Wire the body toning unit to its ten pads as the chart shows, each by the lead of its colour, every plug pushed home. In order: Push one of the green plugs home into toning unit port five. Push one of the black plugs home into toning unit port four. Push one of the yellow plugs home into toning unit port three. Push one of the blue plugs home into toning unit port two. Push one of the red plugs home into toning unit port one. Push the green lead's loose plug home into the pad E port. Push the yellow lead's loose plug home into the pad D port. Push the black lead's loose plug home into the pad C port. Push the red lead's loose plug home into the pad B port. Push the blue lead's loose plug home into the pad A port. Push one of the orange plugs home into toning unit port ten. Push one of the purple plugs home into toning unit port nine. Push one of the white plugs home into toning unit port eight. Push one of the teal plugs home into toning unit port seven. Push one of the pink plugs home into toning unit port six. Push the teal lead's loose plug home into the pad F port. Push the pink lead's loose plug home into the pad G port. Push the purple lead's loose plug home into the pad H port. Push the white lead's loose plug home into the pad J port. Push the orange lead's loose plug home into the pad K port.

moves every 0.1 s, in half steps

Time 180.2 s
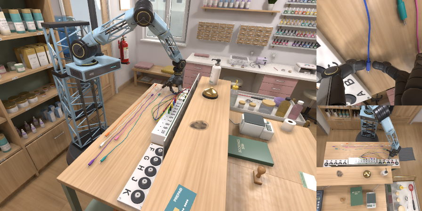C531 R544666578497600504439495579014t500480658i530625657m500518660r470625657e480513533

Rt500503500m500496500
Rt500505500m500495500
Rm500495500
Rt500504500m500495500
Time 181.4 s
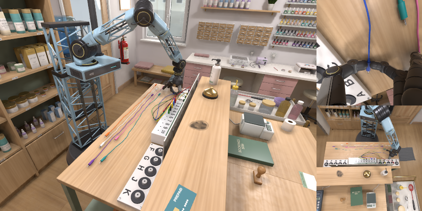C531 R544667578497600504439495579004t500484657i530615665m500511659r470614666e480513533

Ri500499501
R500502500
Rt500503499m500495498r500499501
Rt500504499i500501499r500498501
hold
R500494500t500505498i500499500m500493497r500498501
R500482500i500496503m500492497r500495503
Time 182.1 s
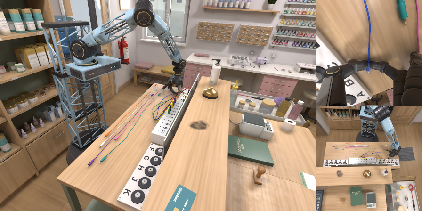C531 R544667578497600504439495579004t500484657i530615665m500512660r470611668e480513533

R502464502494496505500t500506497i500493505m500491496r500494504
R506448503487490509500i500492505m500490495r500493504
R511444509477482514500t500507496i500495503m500489494r500494503
R513454511468474519500t500508496i500496503m500488494r500495503
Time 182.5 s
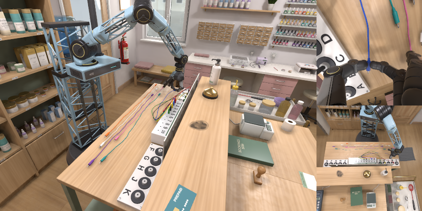C531 R545657579492600496434498575004t500484658i530606671m500511660r470603672e479510538

R515464513462470522500i500494503r500494503
R515470513460470522500i500496502r500494503
R515470513460470522500i500499500r500496502
R515472513460470522500i500497501r500497501
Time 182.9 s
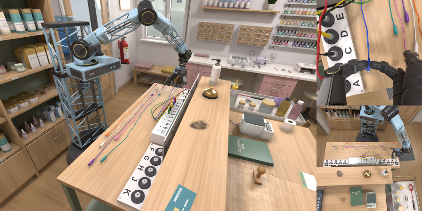C531 R548650580481593467419504559003t500485658i530602673m500511660r470597675e484515555

R515474513460470522500
R515476513458470522500i500495502m500488493
R517476510458470520500i500495502
R521478510458470518500
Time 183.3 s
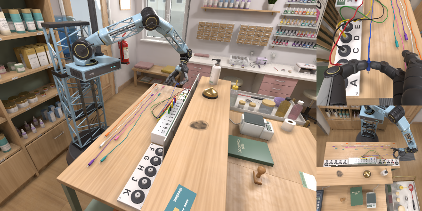C531 R551645582478577440408505539003t500485658i530597675m500511660r470595676e488525573

R525480508458468518500
R527484508457468516500
R533488507455468514500
R541492506455468510500
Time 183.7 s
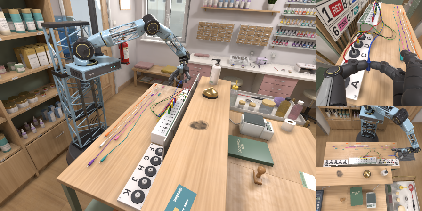C531 R556641582484557419402502520003t500485658i530595676m500511660r470595676e489536590

R553498503454468506500
R562504500456468502500
R566512502458470500500
R567520504464472499500
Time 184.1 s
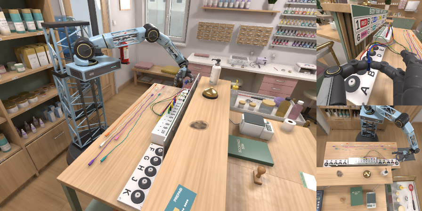C531 R570641583503527404400500497003t500485658i530595676m500511660r470595676e489553603

R559524507474480498500
R547524508486488499500
R535522509494492499500
R525520508
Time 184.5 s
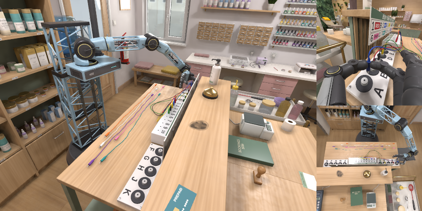C531 R580645584511515402401499489004t500485658i530595676m500511660r470595676e489569608

R515512505
hold
hold
hold
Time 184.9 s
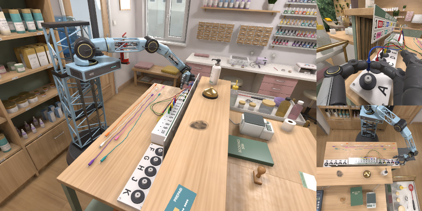C531 R583647585513515402401500487004t500485658i530595676m500511660r470595676e488573609

R500500500
hold
hold
R498506502t500512492i500501499m500482489r500502499
R498512504498500500500t500515490i500501500m500477485r500501500
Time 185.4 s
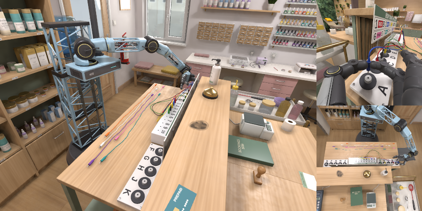C531 R583647585513515402401500487003t500485658i530595676m500511660r470595676e488573609

R499514506t500516490m500476484
R499514506i500499501r500499501
R498512502
R500510498
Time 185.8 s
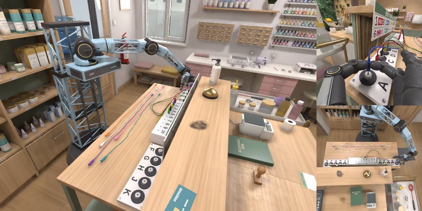C531 R582650586513514402401499487003t500485658i530596676m500511660r470596676e488577610

R502506496500498498500
R500506496
R498506498500500500500
R498506500
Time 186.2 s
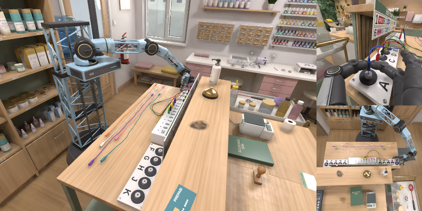C531 R582652585514513402401500486003t500485658i530595676m500512660r470595676e488578610

R499504506
R499504512
R499506512
R499510510
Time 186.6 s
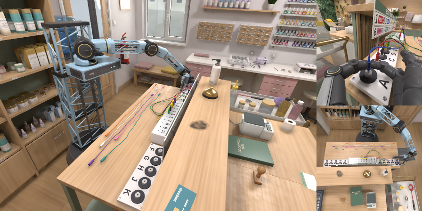C531 R582652587513513402401500486003t500485658i530595676m500512661r470595676e488580610

R499510508
R499510506
R499506506
R499508506
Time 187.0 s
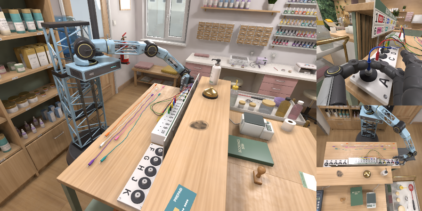C531 R582653587513513402401500487003t500485658i530595676m500512661r470595676e487582611

hold
hold
hold
hold
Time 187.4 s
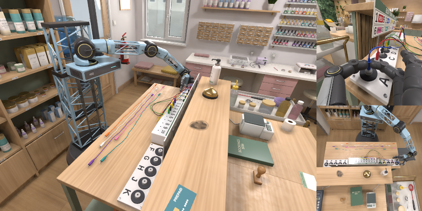C531 R582654587513513402401500486003t500485658i530595676m500512661r470595676e487582611

Rm500474482r500499500
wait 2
R498510504
R498514504
R498520504
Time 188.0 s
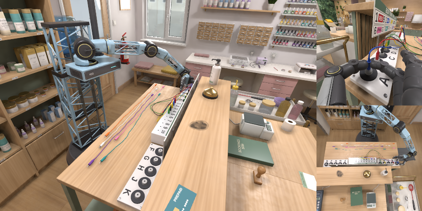C531 R582654587513513402401500486003t500485658i530595676m500512661r470594676e487583611

R498522504
R498522504
R498518504
R498518504
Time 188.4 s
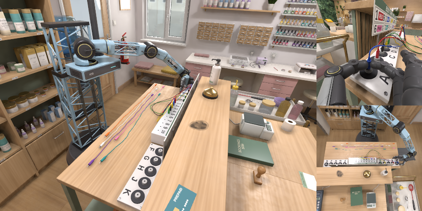C531 R582656587513513402401500486004t500485658i530595676m500512662r470594676e487585611

R498520504
R498518502
hold
hold
hold
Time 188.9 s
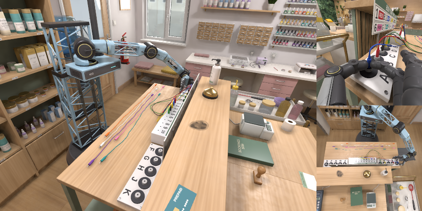C531 R582657587514513402401500486004t500485658i530595676m500512662r470594676e487586611

R500506502t500508495m500486491
R500500502t500501500m500499500
Rt500499500m500501500
hold
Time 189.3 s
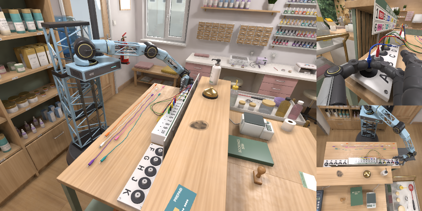C531 R582657588514513402401500486004t500485659i530595676m500513662r470594676e487585611

R500498500t500498500m500501500
Rt500498500m500502500
Rt500495500i500502499m500505500r500502499
Rt500495500i500515492m500506499r500515492
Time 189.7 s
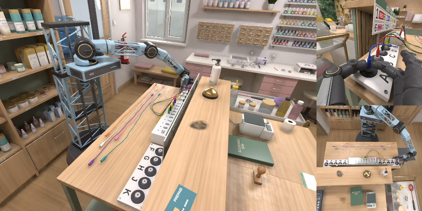C531 R582657588514514402401500486009t500483658i530595676m500515662r470595676e487585611

Ri500517491r500520489
Ri500516490m500502499r500520488
R498498502i500514490r500515489
R497494510i500512491r500510492
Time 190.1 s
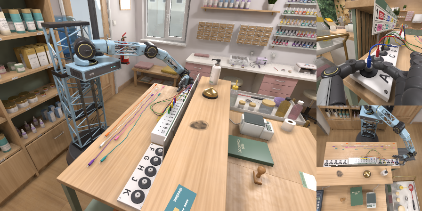C531 R582656588514513402401500486017t500479658i530618663m500519661r470619662e487585611

R496488520i500509492r500507494
R493480531e495490509
R485472536504502500500i500504497e499474508
R469460535510504501500i500503497
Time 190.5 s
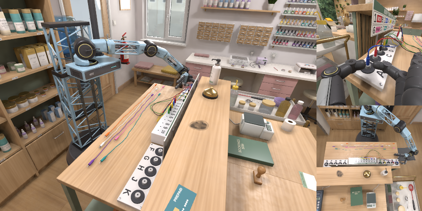C531 R581653594513514402401500486017t500479658i530621661m500519661r470624658e486582613

R453448533514506503500i500504496
R445442529518508502500e503384486
R436448526526512502500e503380468
R432456522534514501500e502376456
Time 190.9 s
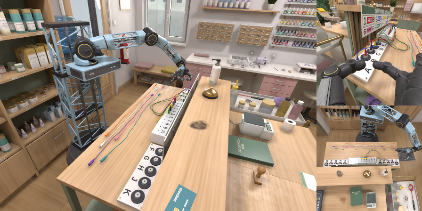C531 R568642601508530405400501492017t500479658i530624657m500519661r470624657e486558611

R426462521540516500500t500501499m500498499
R423470519544518498500t500503499i500498502m500495498r500498501
R423480519550520497500t500501499i500501500m500499499r500501499
R425488519552520497500t500501500r500501499
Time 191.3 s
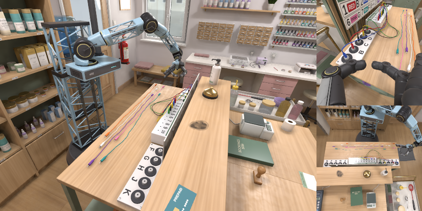C531 R552637605500558419400504503013t500480658i530625657m500516659r470624657e485532599

R429492519554520497500m500501501
R429498517554520497500
R431500517554520497500
R429504517554520497500
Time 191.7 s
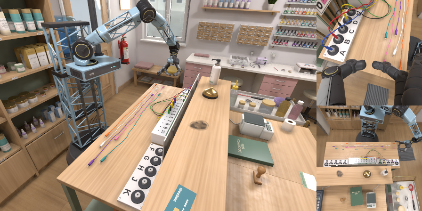C531 R537638610494583445401504516014t500480658i530624658m500517660r470624657e481513581

R427508517554518497500
R423516517554518497500e474442390
R419522518554518495500
R414534520552518495500
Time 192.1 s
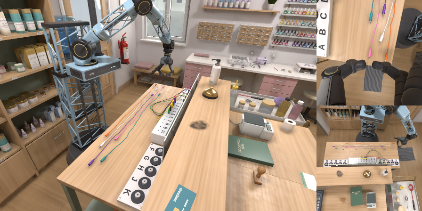C531 R523641614494596474404501527014t500480658i530624658m500517660r470624657e475500562

R414542522546516496500
R421550519534514499500
R437548516524510498500
R453544512514506499500
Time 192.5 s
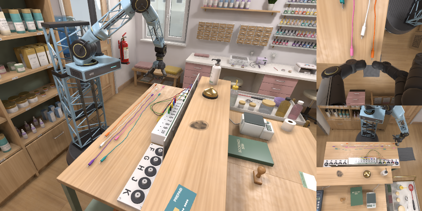C531 R506652619496600499407496536014t500480658i530624658m500517660r470624657e472496553

R469530509
R486516503504500502500
hold
hold
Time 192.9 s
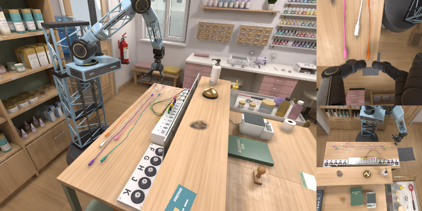C531 R503655619495600502407495536014t500480658i530624658m500517660r470624657e472497553

hold
hold
R497516492500502500500
R493534489
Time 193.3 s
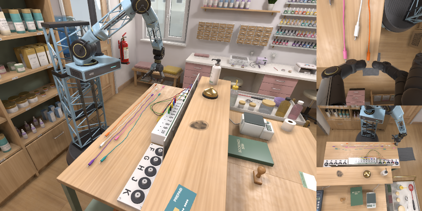C531 R503656619495600502407495537014t500480658i530624658m500517660r470624657e473498553

R493544489500502500500
R495542492
R497532494
R498520498
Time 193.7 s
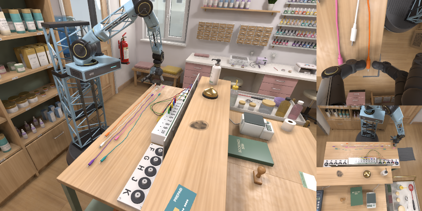C531 R502665617495600502408495538014t500480658i530624658m500517660r470624657e476502555

R500510498
hold
R500500500
hold
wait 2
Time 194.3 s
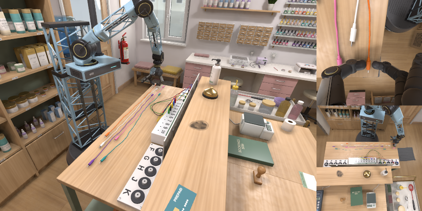C531 R502666617495600502408495538014t500480658i530624658m500517660r470624657e477503556

hold
R498504500
R500508500
R500508500
hold
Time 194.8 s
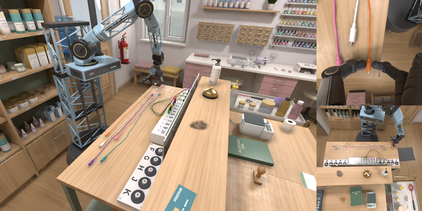C531 R502667617495600502408495538014t500480658i530624658m500517660r470624657e477503556

R498502500
Rt500502500i500501499m500498500
Rt500505500m500495500
Rt500505500m500495500
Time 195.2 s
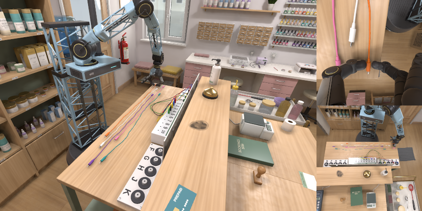C531 R502667617495600502408495538010t500482658i530623658m500515660r470624657e477504556

Rt500505500m500495500
Rt500500499m500498499
Rt500501498i500499500m500495496r500496503
Ri500498502r500493506
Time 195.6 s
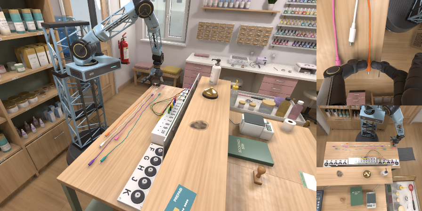C531 R502667617495600502408495538006t500484658i530623659m500513661r470624657e477504556

R500502498t500503499i500497502m500495498r500493505
Rr500494505
Rt500503499i500499500r500495504
R500502500
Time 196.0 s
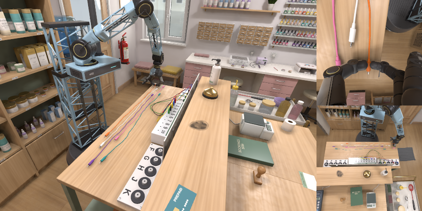C531 R502667617495600502408495538004t500484657i530614666m500512659r470616664e477504556

hold
hold
R500488500
R504474496
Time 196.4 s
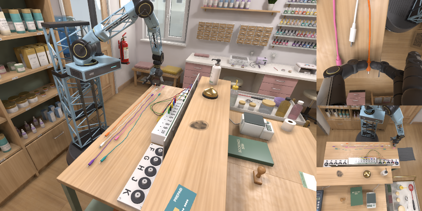C531 R502666617495600502408495538004t500484657i530612667m500512660r470614666e477503556

R516450480498500500500
R532430461496498502500t500504498i500505496m500495497r500498501
R553418441492496503500i500504497m500494497r500496503
R563416426490496505500t500505498i500503498m500493497r500495503
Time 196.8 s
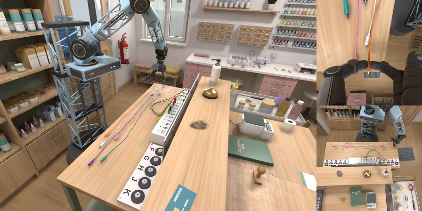C531 R510651608494600498407496536004t500484657i530613667m500512660r470611667e472497547

R569416421488496505500i500502498m500492496r500495503
R564418416488494505500t500506497i500501499r500495503
R555424406484494503500i500499501m500490495r500495503
R544432395480494504500t500507497i500494504r500495503
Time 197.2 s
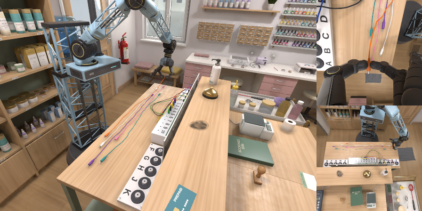C531 R522635590492599488406496533004t500485658i530614666m500512660r470605671e466492538

R525446383476492504500t500507496i500494504m500489494r500494503
R510458374474490504500t500508496m500488494r500494503
R494472372472490503500i500495503m500487493r500495503
R482484371470490503500i500494503r500495502
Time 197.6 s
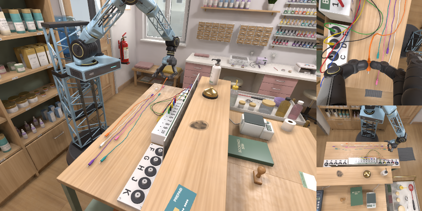C531 R524627564491595471404499527003t500485658i530606671m500512660r470599675e460486534

R470494370468490503500
R466498369468490503500t500508495i500495503r500497501
R464500371466490503500i500494503
R464502371466488503500e488490497
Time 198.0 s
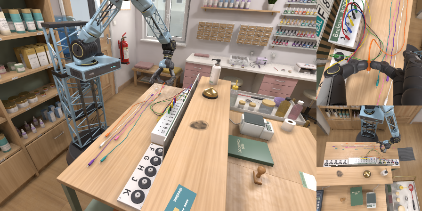C531 R518626540492588453402502521003t500485658i530600674m500512660r470595676e455482534

R462502371468488503500e489492493
R462502369468490503500i500497501e491494493
R462502371468490501500e495498494
R462502373468490501500e499502492
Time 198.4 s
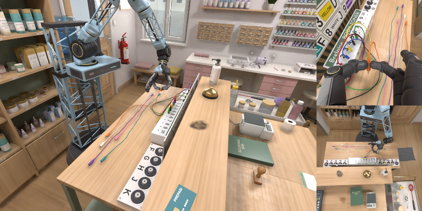C531 R509627510495574433401504511003t500485658i530595676m500512660r470595676e453480531

R462502371468488503500e505506489
R462502369468488503500e509512485
R462504369468488503500e512518481
R462502371466490501500e516524476
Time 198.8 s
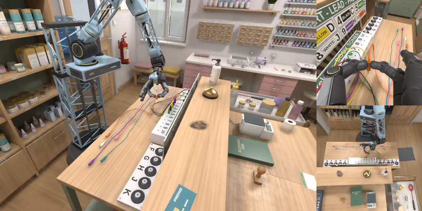C531 R502627482500558419400503503003t500485658i530595676m500512660r470595676e453482528

R462502371468490501500e519528470
R462504371468488503500e523534464
R464504369466486501500e526542459
R468508370464486501500e532554455
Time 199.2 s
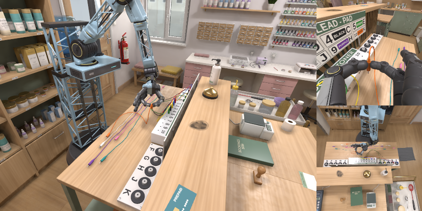C531 R494627455506538408400501494003t500485658i530595676m500512660r470595676e457489521

R481512379464484499500e540566452
R496514390464480497500e546578453
R510516411465478495500e548584459
R520518432467478495500e545584466
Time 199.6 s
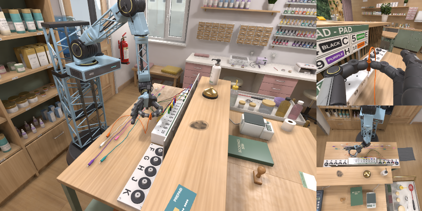C531 R495629434519515403402500481003t500485658i530595676m500512660r470595676e465503511

R522516454473482494500
R519514470482486496500
R511508485490492497500
R504504496496496498500
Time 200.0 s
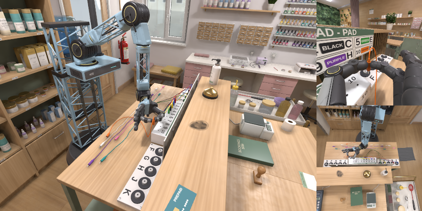C531 R498631428527504404404500473003t500485658i530595676m500512660r470595676e471514508

hold
hold
hold
hold
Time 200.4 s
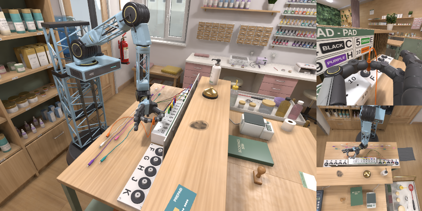C531 R498631428527504404404500473003t500485658i530595676m500512660r470595676e471514508

hold
R509506505
R517514510
R526522516
